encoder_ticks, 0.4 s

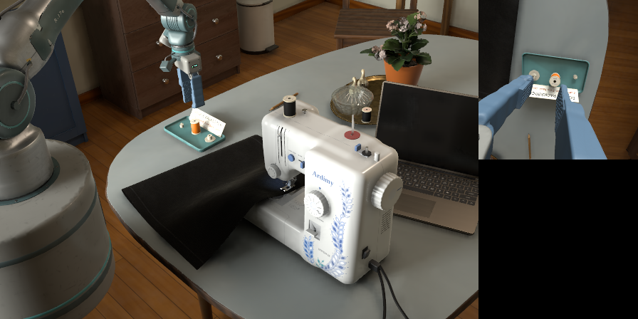R joints -17 62 76 0 43 32, 660 197 869, -1 0 -100, 26 97 0, 44. Torso joints 286. Base. Camera -312 -979 1683, 58 59 -57, 68 -73 -7
1852,2749,2912,2051,2533,2410,44,286,0,0,2048

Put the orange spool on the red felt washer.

1843,2801,2881,2052,2507,2413,44,286,0,0,2048
